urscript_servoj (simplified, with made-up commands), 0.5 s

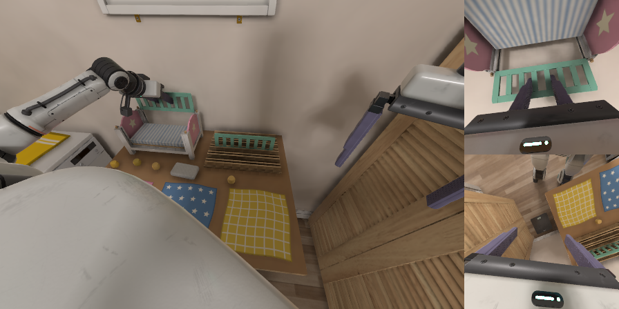R joints 113 21 -87 90 -68 101 -108, 431 -61 253, 0 0 -100, 0 100 0, 128. L joints 127 110 -115 108 55 -61 35, 446 662 171, 66 40 -64, -52 85 -1, 46. Torso joints 395. Base. Head 38 45. Camera 134 50 477, 55 43 -71, 62 -79 0
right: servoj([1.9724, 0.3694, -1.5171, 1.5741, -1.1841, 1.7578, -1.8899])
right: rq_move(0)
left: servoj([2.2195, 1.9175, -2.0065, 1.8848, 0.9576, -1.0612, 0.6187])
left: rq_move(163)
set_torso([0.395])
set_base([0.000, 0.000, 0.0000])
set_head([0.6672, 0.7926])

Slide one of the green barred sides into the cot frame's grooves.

left: servoj([2.2018, 1.9260, -2.0330, 1.8860, 0.9360, -1.0223, 0.6385])
left: rq_move(182)
set_base([0.000, 0.000, 0.0001])
